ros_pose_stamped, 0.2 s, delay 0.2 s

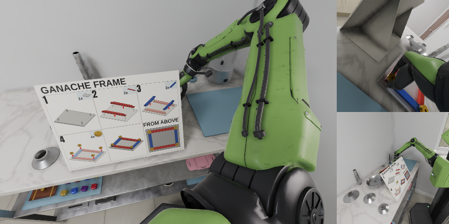R 477 -392 40, 0 0 -100, 31 95 0, 13, tips 14 27 125, 15 66 126, 7 44 71, -10 42 64. Base. Head -38 48. Camera 113 -49 492, 53 -41 -74, -62 -79 0
pose: {position: {x: 0.4774, y: -0.3917, z: 0.0397}, orientation: {x: -0.159, y: -0.987, z: 0.000, w: 0.002}}
gripper: {position: 0.0132}
thumb: {thumb_x: 0.0141, thumb_y: 0.0270, thumb_z: 0.1253}
index: {index_x: 0.0150, index_y: 0.0660, index_z: 0.1256}
middle: {middle_x: 0.0068, middle_y: 0.0444, middle_z: 0.0712}
ring: {ring_x: -0.0101, ring_y: 0.0416, ring_z: 0.0640}
base: {forward: 0.0000, left: 0.0000, turn_left: 0.000}
head: {pan: -0.663, tilt: 0.839}

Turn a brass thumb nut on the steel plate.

pose: {position: {x: 0.4772, y: -0.3915, z: 0.0401}, orientation: {x: -0.159, y: -0.987, z: 0.001, w: 0.002}}
gripper: {position: 0.0173}
thumb: {thumb_x: 0.0028, thumb_y: 0.0261, thumb_z: 0.1253}
index: {index_x: 0.0265, index_y: 0.0680, index_z: 0.1256}
middle: {middle_x: 0.0068, middle_y: 0.0443, middle_z: 0.0704}
ring: {ring_x: -0.0101, ring_y: 0.0416, ring_z: 0.0636}
base: {forward: -0.0001, left: 0.0000, turn_left: 0.000}
